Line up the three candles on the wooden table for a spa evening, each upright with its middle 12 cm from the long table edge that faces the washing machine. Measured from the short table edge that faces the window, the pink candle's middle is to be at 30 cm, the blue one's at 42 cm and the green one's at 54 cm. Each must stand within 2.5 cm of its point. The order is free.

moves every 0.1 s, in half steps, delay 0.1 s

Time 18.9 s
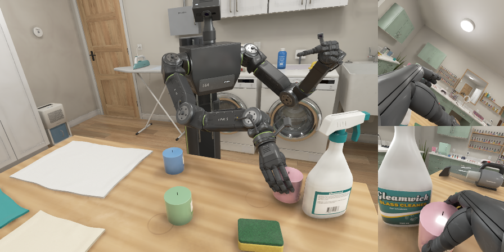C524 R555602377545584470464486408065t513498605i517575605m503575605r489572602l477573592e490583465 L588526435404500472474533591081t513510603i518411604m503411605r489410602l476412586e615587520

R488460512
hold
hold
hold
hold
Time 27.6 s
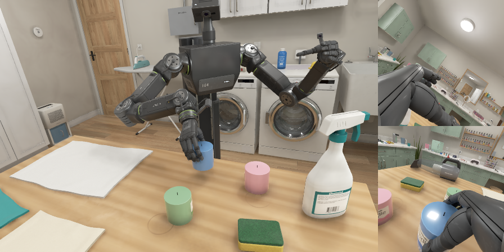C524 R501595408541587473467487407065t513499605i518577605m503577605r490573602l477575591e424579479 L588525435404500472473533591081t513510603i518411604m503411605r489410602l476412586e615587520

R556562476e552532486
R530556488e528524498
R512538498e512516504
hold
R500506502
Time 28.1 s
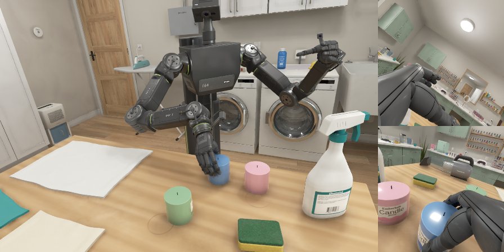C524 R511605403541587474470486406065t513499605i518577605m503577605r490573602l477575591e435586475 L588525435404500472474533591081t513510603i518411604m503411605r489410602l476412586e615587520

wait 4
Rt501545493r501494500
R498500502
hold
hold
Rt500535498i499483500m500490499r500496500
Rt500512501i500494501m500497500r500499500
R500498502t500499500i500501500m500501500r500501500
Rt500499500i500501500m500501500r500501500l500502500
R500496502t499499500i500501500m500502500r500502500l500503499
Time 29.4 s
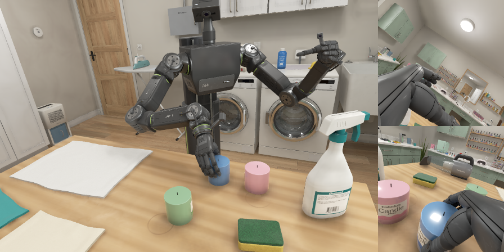C524 R510606403541587474470486406071t513496604i518580605m503578605r490574602l477577591e435586476 L588525435404500472474533591081t513510603i518411604m503411605r489410602l476412586e615587520

R498492504t500499500i500501500m500502500r500503500l500503499
R486470510t500496499i499505500m500507500r500507500l500506497
R468442514t500489496i499513498m500513499r500514499l500510495
R446416510500506498500t500484493i499518494m500517496r500518496l499516490
R428406500500512498500t501483491i500515492m500515493r500520492l499515490e450440494
R416416472500520498500t497491494i500508494m500511493e452430490
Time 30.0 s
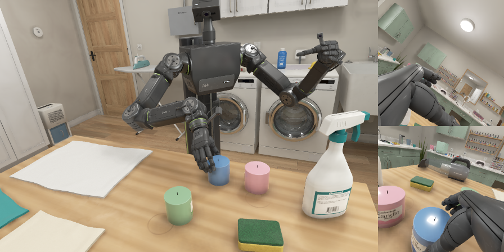C524 R506599404542587473469486406081t513485601i518594602m503591604r490589601l478586587e431583476 L588525435404500472474533591081t513510603i518411604m503411605r489410602l476412586e615587520

R408436443500524500500t498498498i500505496m500506496
R406464417500528498500t500501500i500503497
R411488402500530498500i500503497
R419510394498530498500t501500500i500503497l499503497
R427524392498528498500i500503497
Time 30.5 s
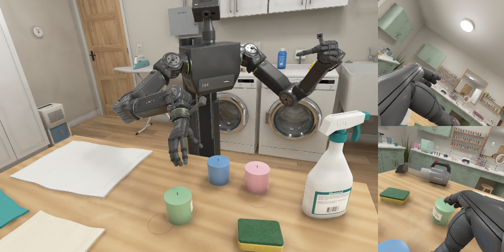C524 R487588391538586467453487413081t513477596i517599600m503602598r490602594l477594582e426573473 L588525435404500472473533591081t513510603i518411604m503411605r489410602l476412586e615587520

R437536400498524500500i500502497
R448540414498520500500
R466530444
R482518472l500503497
hold
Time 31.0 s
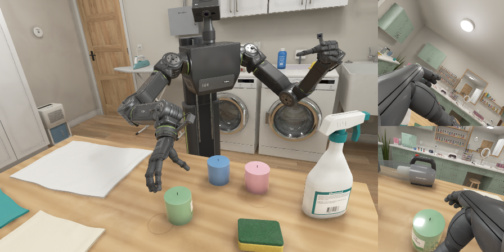C524 R477593373534586462442487420081t513477596i517601597m503602598r490602594l477594581e431575470 L588525435404500472473533591081t513510603i518411604m503411605r489410602l476412586e615587520

Rl499503497
R500500502498502500500
hold
hold
Rl499503497
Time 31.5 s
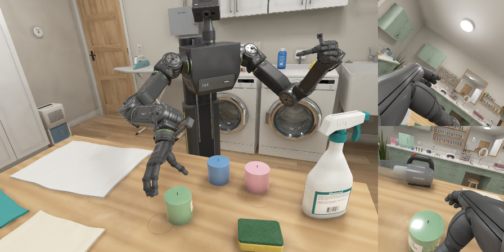C524 R476595372533586460440486421081t513477596i517601597m503602598r490602594l477595580e432575470 L588525435404500472474533591081t513510603i518411604m503411605r489410602l476412586e615587520

R506510494t500505503i500495503m500494504r500495504l500489507
R514532482t500511507i500490507m500489507r500490507l500485510e524508488
R520552474t500512507i500489507m500487507r500488507l500487508e536512484
R522558472i500488506m500487504r500487504l500491504
R520552478t500509503i500486503m500488501r500487502l500490503
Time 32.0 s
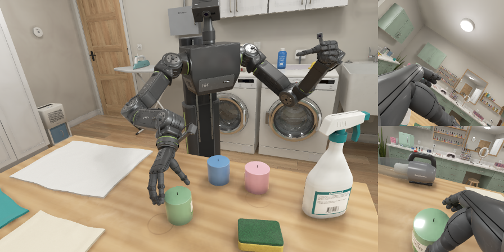C524 R478600369533586461440486421081t513487602i517592603m503591605r490592601l477581590e435576468 L588525435404500472474533591081t513510603i518411604m503411605r489410602l476412586e615587520

R516536486t500512501i500488501m500488500r500489500l500488502
R510522494t500510501i500495501m500488500r500488500l500495500
Rt500495499i500504500m500488500r500488500l499501499
Rt500507501i500495501m500499500r500495500l499508498
Rt501528501i500480501m500497500l499508498
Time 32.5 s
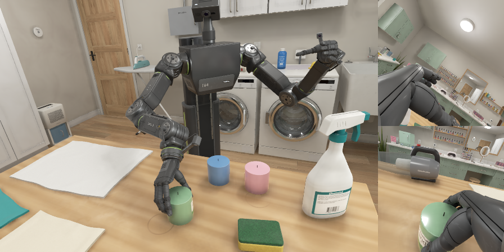C524 R480606366533586460440486421076t512492604i517586605m503576605r490573602l478567594e439578467 L588525435404500472474533591081t513510603i518411604m503411605r489410602l476412586e615587520

Rt503549495i500472499m500493499r500498500
R502502502t503549492i500473499m500488499r500493500
R502492504t502549491m500487499r500492500
R502474506i499478499
R502452514
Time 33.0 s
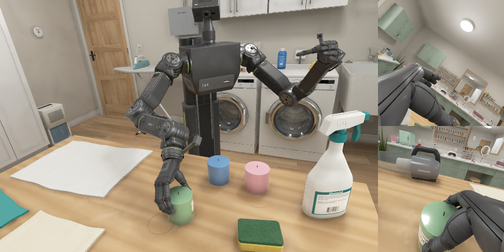C524 R480606366533586461440487421064t513499605i518576605m503576605r489573602l477573592e440578467 L588525435404500472474533591081t513510603i518411604m503411605r489410602l476412586e615587520

R502434528
R502436534
R502456528
hold
R500490506
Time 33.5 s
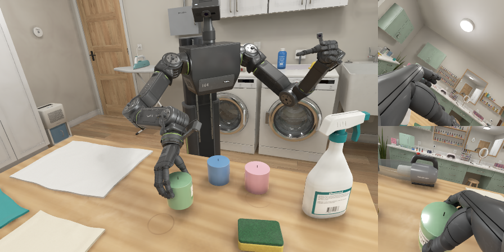C524 R481596371533586460440486421064t513499605i517576605m503576605r489573602l477573592e436576468 L588525435404500472474533591081t513510603i518411604m503411605r489410602l476412586e615587520

hold
hold
R500494504
hold
R500494504
R500494504
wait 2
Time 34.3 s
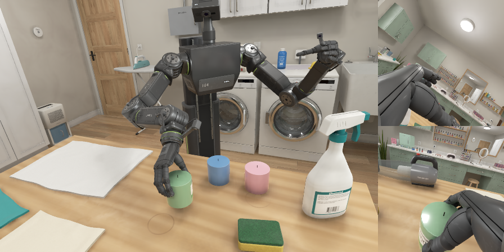C524 R480596371533586460440486421064t513499605i517576605m503576605r489573602l477574592e436576468 L588525435404500472474533591081t513510603i518411604m503411605r489410602l476412586e615587520

hold
R502490534500496500500t501548490r501493499
R504484564500492500500
R505480598500488500500e436492540
R507482618500484500500e424484550
R507488630500480500500
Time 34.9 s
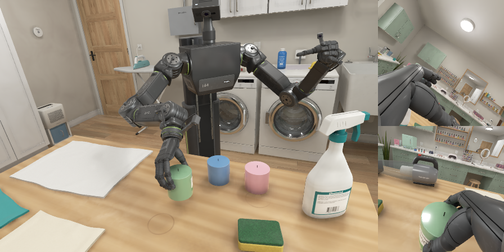C524 R481594380535585461443486419064t512499605i517576605m503576605r489573602l477574592e427575473 L588525435404500472474533591081t513510603i518411604m503411605r489410602l476412586e615587520

R507496634502478502500
R507508634502478502500
R507520630502478500500
R507540614502482500500
R505554592502486500500
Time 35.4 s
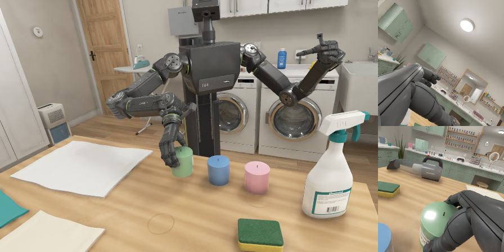C524 R482594403538586465454485413064t511499605i517576605m503576605r489573602l477574592e414571483 L588525435404500472474533591081t513510603i518411604m503411605r489410602l476412586e615587520

R506558562
R504552538
R502534518t504548491m501487498r501492500
R502516510502498500500
R500504506
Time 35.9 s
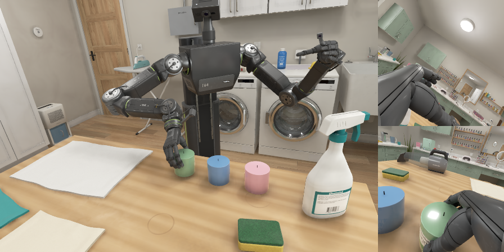C524 R483605416541586468459486410064t511499605i517576605m503576605r489573602l477574592e409570490 L588525435404500472474533591081t513510603i518411604m503411605r489410602l476412586e615587520

hold
hold
R500498502
Rt501525500i500489501m500494500r501496500l500501500
Rt499500500i500500501m500500501r500500501l500501500
R500496502t500499500i500501500m500501500r500501500
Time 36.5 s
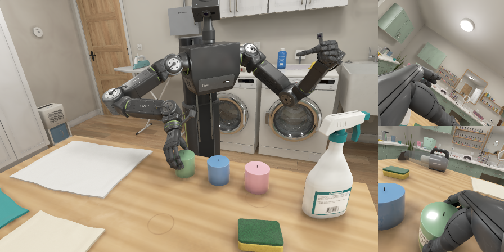C524 R483606416541586469460487409066t512498605i517576605m503576605r490573602l477574592e409569490 L588525435404500472474533591081t513510603i518411604m503411605r489410602l476412586e615587520

Rt500499500i500501500m500502500r500502500l500501500
Rt500500501i500501500m500502500r500503499l500502499
Rt500499501i500502500m500503500r500503500l500503499
R508480498t501494499i500508500m500510500r500512500l499511495e506498488
R518454488t502487495i500516496m500515498r500518498l500512494
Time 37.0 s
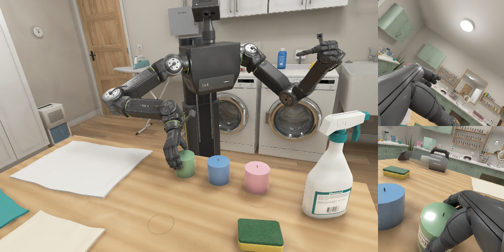C524 R483605416541586469460487409076t511492604i517582605m503580606r489577602l477577591e409569490 L588525435404500472474533591081t513510603i518411604m503411605r489410602l476412586e615587520

R524422474t501484492i500518493m500515496r500517496l500514492
R520396458i500509495r500511496l499511493
R502382446t500498498i500503498r500505498
R478378436t502503502i500499500
R454386430
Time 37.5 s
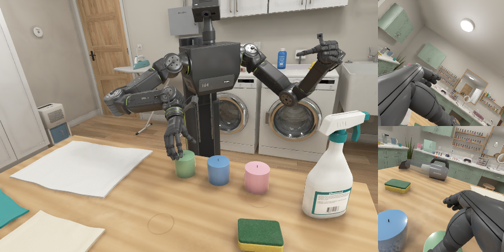C524 R485586407540586469460487409081t513479598i517595602m503597602r489597598l477591583e414568482 L588525435404500472473533591081t513510603i518411604m503411605r489410602l476412586e615587520

R432398428t501503501
R420414430t499502500
R416428436i501503498
R430448452i501503498
R456468472
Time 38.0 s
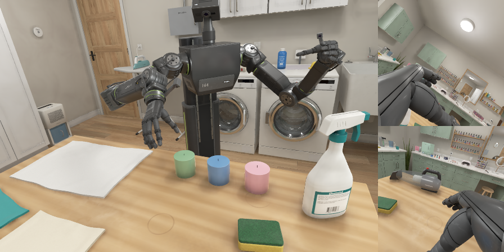C524 R472571394541586470460487409081t513482599i517593602m503597602r489597598l477591583e413562480 L588525435404500472474533591081t513510603i518411604m503411605r489410602l476412586e615587520

hold
hold
R498498502498502500500l500502498
R500498502l500503497
Rl500502498
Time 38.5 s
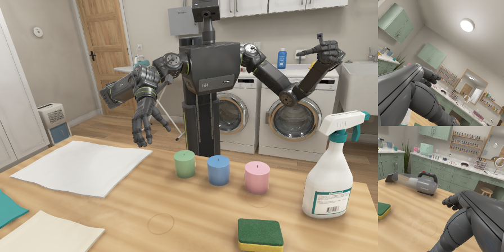C524 R468568391541586469459486410081t513482599i518593603m503597602r489597598l477592583e412560480 L588525435404500472474533591081t513510603i518411604m503411605r489410602l476412586e615587520

hold
hold
hold
hold
hold
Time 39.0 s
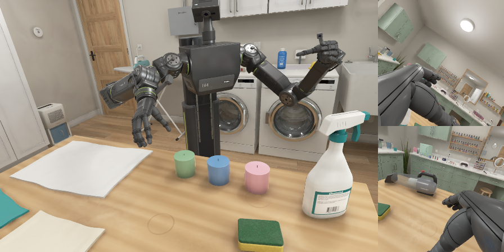C524 R468568391541586469459486410081t513482599i518593603m503597602r489597598l477591583e412560480 L588525435404500472474533591081t513510603i518411604m503411605r489410602l476412586e615587520

hold
hold
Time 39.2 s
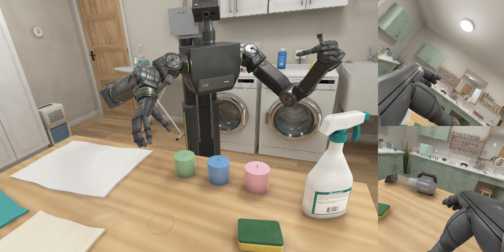C524 R468568391541586469459486410081t513482599i518593602m503597602r489597598l477592583e412560480 L588525435404500472474533591081t513510603i518411604m503411605r489410602l476412586e615587520

hold
hold
Ri500503498
Ri500503498
Ri500503498
hold
hold
hold
Rl499502498
Rl499503498
hold
hold
hold
hold
Rl500499500
hold
hold
Ri500503498
Ri500503498l500500501
Ri500503498l500501500
hold
hold
hold
hold
hold
hold
hold
hold
hold
hold
hold
hold
hold
hold
Ri500503498
Ri500503498
Ri500503498
hold
hold
hold
hold
hold
hold
hold
hold
hold
hold
hold
hold
hold
Ri500503498
Ri500503498
hold
hold
hold
hold
hold
hold
hold
hold
hold
hold
hold
hold
hold
hold
hold
hold
hold
hold
hold
hold
hold
hold
hold
hold
Ri500502498
Ri500502498
Ri501502498
Ri501503497
hold
Ri500502498
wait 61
done
